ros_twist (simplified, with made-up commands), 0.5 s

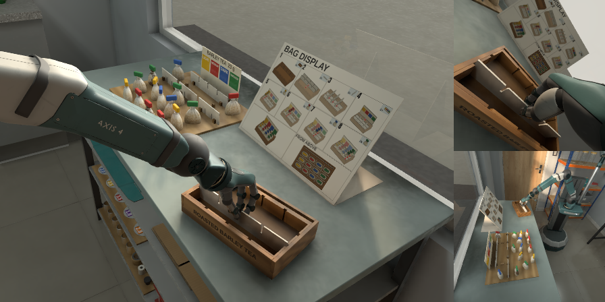R 204 -599 60, -12 -13 -98, 41 -91 7, 0, tips 15 37 125, 21 51 126, 4 54 124. Base. Camera -355 -358 642, 77 -28 -57, -31 -95 5

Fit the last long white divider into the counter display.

twist: {linear: {x: 0.000, y: 0.000, z: 0.000}, angular: {x: 0.00, y: 0.00, z: 0.00}}
gripper: {position: 0.018}
thumb: {thumb_x: -0.001, thumb_y: -0.012, thumb_z: 0.000}
index: {index_x: 0.000, index_y: 0.028, index_z: 0.002}
middle: {middle_x: 0.000, middle_y: 0.013, middle_z: 0.002}
cmd_vel: {linear: {x: 0.000, y: 0.000}, angular: {z: 0.000}}
